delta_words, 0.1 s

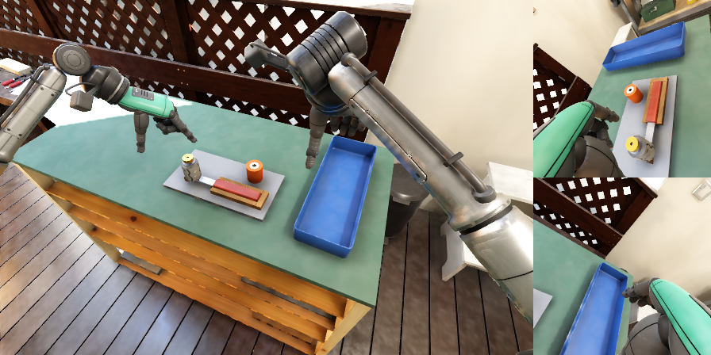R 105 304 364, 0 100 0, 56 0 83, 96, tips 15 -12 123, 21 106 124, 4 106 125, -13 107 122, -28 104 102. L -231 381 460, 0 100 -1, -96 0 -29, 72, tips 15 12 123, 15 -106 124, 6 -44 75, -10 -40 67, -21 -39 59. Base. Camera 541, -1 74 68, 100 1 0

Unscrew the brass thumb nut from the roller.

R right 0 L right 15 down 10 away 5 tipaway 1 cw 5 close 1t500500500i500500500m500500499r500500500l501500500 B500500500
